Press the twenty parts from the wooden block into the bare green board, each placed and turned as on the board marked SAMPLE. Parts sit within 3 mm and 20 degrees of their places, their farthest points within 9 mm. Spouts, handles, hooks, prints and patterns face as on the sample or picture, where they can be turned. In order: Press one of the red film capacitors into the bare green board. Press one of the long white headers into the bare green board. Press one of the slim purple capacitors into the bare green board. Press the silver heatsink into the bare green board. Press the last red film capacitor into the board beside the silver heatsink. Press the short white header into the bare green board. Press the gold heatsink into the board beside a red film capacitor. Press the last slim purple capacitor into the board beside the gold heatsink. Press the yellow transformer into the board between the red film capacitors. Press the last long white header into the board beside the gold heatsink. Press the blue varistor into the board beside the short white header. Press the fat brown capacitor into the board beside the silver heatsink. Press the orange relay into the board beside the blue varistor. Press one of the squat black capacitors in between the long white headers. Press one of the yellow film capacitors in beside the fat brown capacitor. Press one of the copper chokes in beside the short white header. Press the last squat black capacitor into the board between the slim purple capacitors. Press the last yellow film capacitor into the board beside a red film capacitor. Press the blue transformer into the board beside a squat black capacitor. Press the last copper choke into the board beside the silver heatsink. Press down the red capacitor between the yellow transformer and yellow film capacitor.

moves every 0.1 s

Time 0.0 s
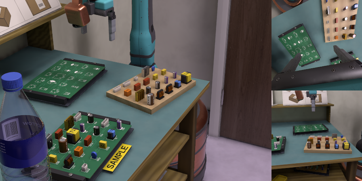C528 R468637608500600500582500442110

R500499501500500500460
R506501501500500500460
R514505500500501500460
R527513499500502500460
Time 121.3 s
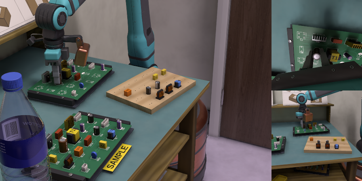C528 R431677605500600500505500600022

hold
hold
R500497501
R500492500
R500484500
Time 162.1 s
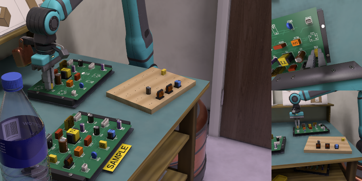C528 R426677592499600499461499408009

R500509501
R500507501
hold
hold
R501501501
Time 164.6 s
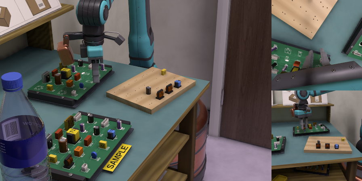C528 R469668587499600500518500402023

R568500491499477500500
R567501491499477499500
R567502491500477499500
R567503491500476499500
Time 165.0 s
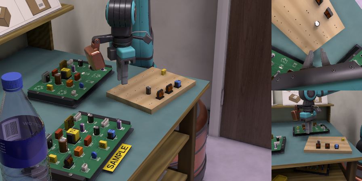C528 R491668584499600500543500410023

R566505490500476499500
R563506491500476499500
R558507492500477499500
R548507494500477500500
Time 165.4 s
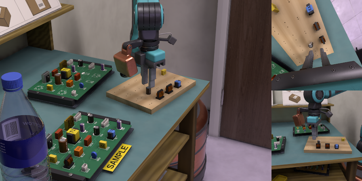C528 R512671581499600500566500425023

R536506495500478500500
R521504498500484500500
R510502499
hold
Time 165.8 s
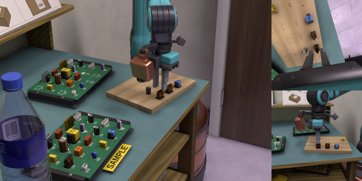C528 R519672580499600500578501437023

hold
hold
R500507501
R500515501499501499500
R500521501
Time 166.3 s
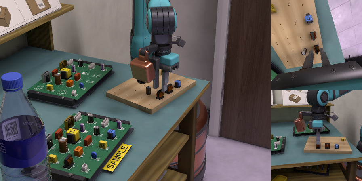C528 R519675580499600500578500437023

R499519501
R499513502
R499507501
R500502501
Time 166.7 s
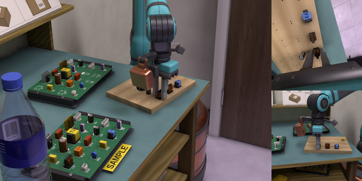C528 R519680580500600499577500436023

hold
R500499501500500500476
hold
hold
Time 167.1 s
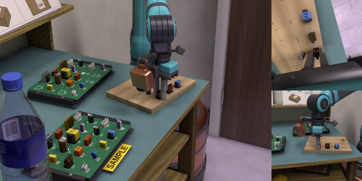C528 R519680580500600499577500436017

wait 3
R500494502
R500490502
R500484502
R499480501
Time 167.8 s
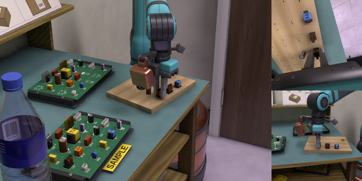C528 R519678580500600499577500436017

R493477502500499500500
R484476503500498500500
R469478505500496500500
R456482506500495500500
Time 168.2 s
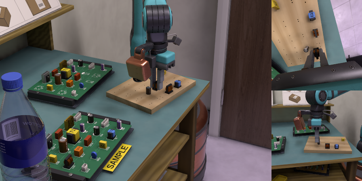C528 R516672581500600499578500437017

R444487508500494501500
R436490509500494501500
R432493509500494501500
R431494509500494500500
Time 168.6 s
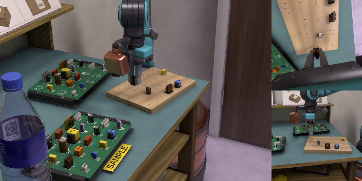C528 R496668583500600499582500443017

R431496509500494500500
R431497509500494501500
R431499510500495501500
R431500510500495501500
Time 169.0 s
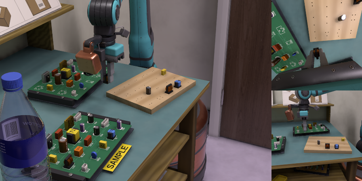C528 R473667585500600499586500449017

R431502509500495501500
R431503509500494501500
R434506508500494501500
R440507508500494501500
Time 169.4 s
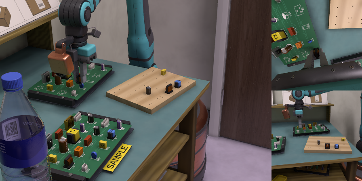C528 R451668587500600499589500454017

R453511507500494501500
R466512505500494501500
R482510503
hold
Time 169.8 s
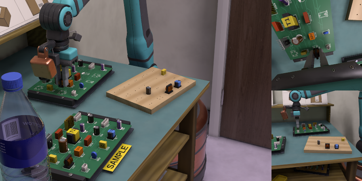C528 R437672588499600499592500460017

R498501501
hold
hold
R501502501
R501505500
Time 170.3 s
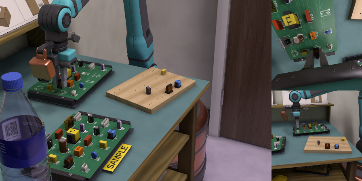C528 R437673588499600499592501461017

R501507500
R500508500
R500509501
R500509501
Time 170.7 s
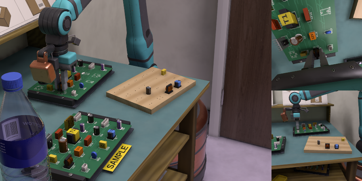C528 R437676588499600499592501461017

R500509501
R500508501
hold
R500504501
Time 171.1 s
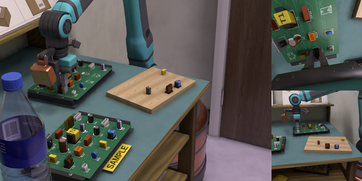C528 R437678588499600499592500461017

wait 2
R500501501
R500499501500500500510
R500499501500500500507
hold
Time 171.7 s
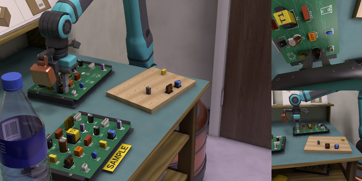C528 R437678588499600500592500461024

hold
R501497501
R501492501
R500485501
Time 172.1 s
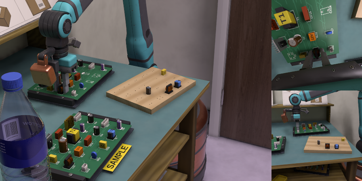C528 R437677588499600499592500461024

R500477501
R502473502500499500500
R509476501500496500500
R519481501500492500500
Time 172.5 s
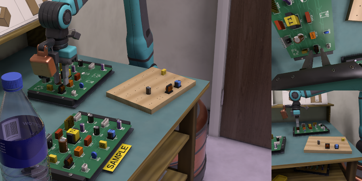C528 R438670588499600499593500463024

R533488500500488500500
R547491500500486500500
R558494500500485500500
R565496500500484500500
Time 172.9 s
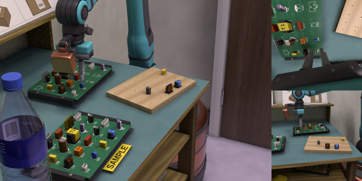C528 R453667588499600499597501477024

R568498500500484500500
R569500500500484499500
R570502500500484499500
R569503500500484499500
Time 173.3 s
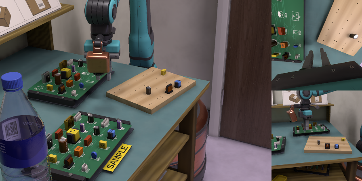C528 R476668588499600500600501496024

R569505500500483500500
R568507499500483500500
R566509499500484499500
R561510500500484499500
